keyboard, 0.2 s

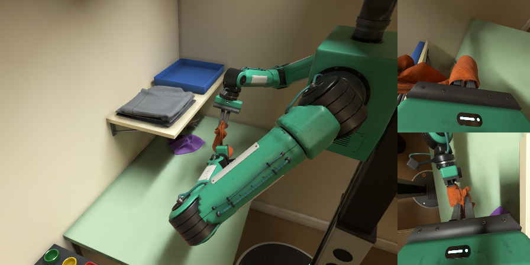R 110 599 930, -21 93 -29, -94 -12 32, 7. L 137 730 917, 26 34 90, 10 92 -38, 4. Base. Camera 953, 1 56 83, 100 -2 0

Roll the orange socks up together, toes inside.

R> f5 x1 L> a1 k3 q4 l9
